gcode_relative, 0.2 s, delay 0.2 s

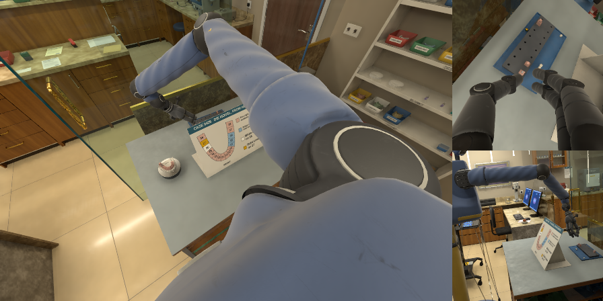R 851 -482 985, -7 -58 -81, -94 -24 25, 17, tips 0 -20 177, 15 19 178, -15 19 178. Base. Head -45 52. Camera 113 -61 1730, 43 -43 -79, -71 -71 0

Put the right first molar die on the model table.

G91 G1 X2.8 Y-11.2 Z-9.8 A-1.1 B0.0 C-2.2 S16.9
